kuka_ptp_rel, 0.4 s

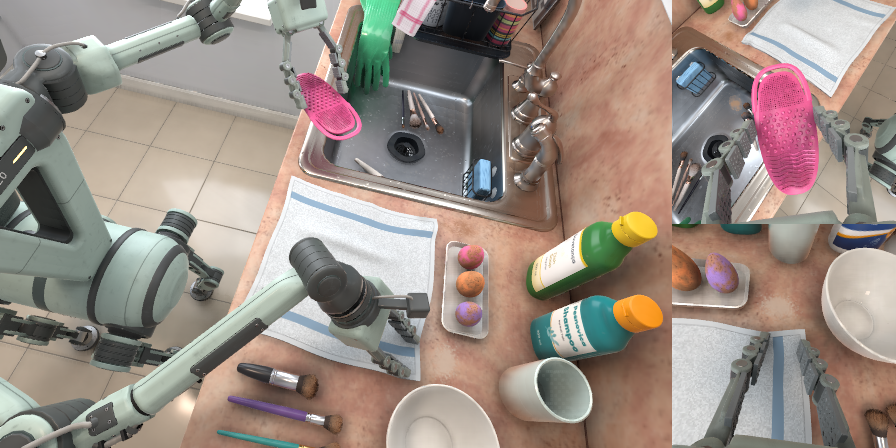R joints 96 19 -75 66 -125 85 55, 800 -106 25, 63 -11 -77, -17 -99 0, 40. L joints 77 60 -31 98 97 -99 -8, 569 295 118, 46 -45 -77, -71 -71 0, 77. Torso joints 228. Camera 655 -224 591, 0 48 -88, 97 21 11

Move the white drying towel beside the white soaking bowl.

R: PTP_REL {A1 2.30, A2 -0.45, A3 0.94, A4 -1.25, A5 1.22, A6 1.76, A7 -1.51}
R: GRIP(40.0)
L: PTP_REL {A1 0.25, A2 -0.38, A3 -0.08, A4 -0.07, A5 0.10, A6 -0.18, A7 -0.09}
L: GRIP(67.6)
